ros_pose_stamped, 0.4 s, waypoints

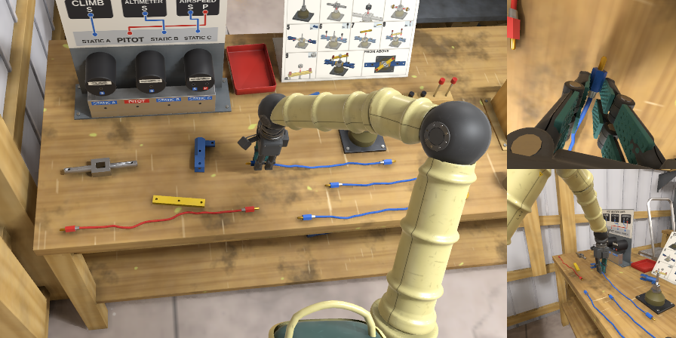R 691 -265 60, 2 2 -100, 94 -34 1, 15. Camera 22 214 1354, 43 -29 -85, -43 -90 9
pose: {position: {x: 0.6909, y: -0.2652, z: 0.0603}, orientation: {x: -0.819, y: -0.574, z: -0.015, w: 0.004}}
gripper: {position: 0.0154}

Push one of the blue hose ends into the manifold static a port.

pose: {position: {x: 0.7210, y: -0.1290, z: 0.0890}, orientation: {x: -0.847, y: -0.509, z: -0.148, w: -0.034}}
gripper: {position: 0.0005}
